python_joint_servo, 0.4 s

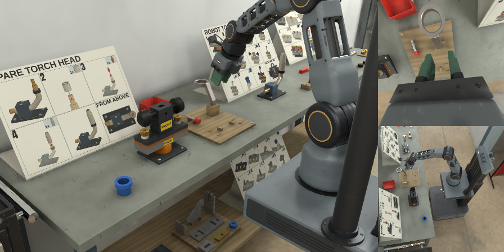R joints 19 18 106 12 34 -27, 540 -140 150, 39 -1 -92, 0 -100 1, 31. Torso joints 482. Base. Camera -271 879 616, 61 -65 -45, -73 -69 1
arm.servo_j([0.327, 0.311, 1.857, 0.208, 0.598, -0.474])
arm.gripper.move(0.031)
torso.move(0.482)
base.move(0.000, 0.000, 0.000)

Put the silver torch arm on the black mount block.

arm.servo_j([0.312, 0.352, 1.848, 0.207, 0.564, -0.463])
